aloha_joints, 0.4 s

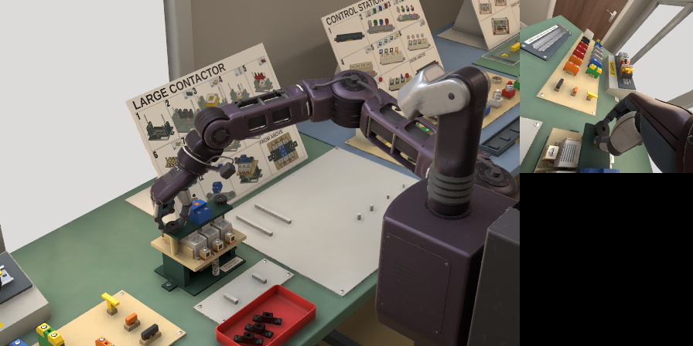R joints 105 12 -104 78 109 -46 -4, 540 114 131, 0 0 -100, 40 91 -1, 11, tips 12 23 104, 13 56 105, 5 37 56, -8 33 50, -18 33 45. Torso joints 606. Base. Camera -394 896 979, 58 -63 -52, -74 -67 -1
[1.826, 0.204, -1.808, 1.355, 1.897, -0.811, -0.070, 0.13, 0.012, 0.023, 0.104, 0.013, 0.056, 0.105, 0.005, 0.037, 0.056, -0.008, 0.033, 0.050, -0.018, 0.033, 0.045, 0.606, 0.000, 0.000, 0.000]

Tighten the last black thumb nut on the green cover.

[2.047, 0.066, -2.052, 1.541, 1.438, -0.883, 1.264, 0.00, 0.014, 0.034, 0.102, 0.015, 0.045, 0.102, 0.005, 0.038, 0.053, -0.008, 0.034, 0.048, -0.018, 0.034, 0.043, 0.606, 0.000, 0.000, -0.001]
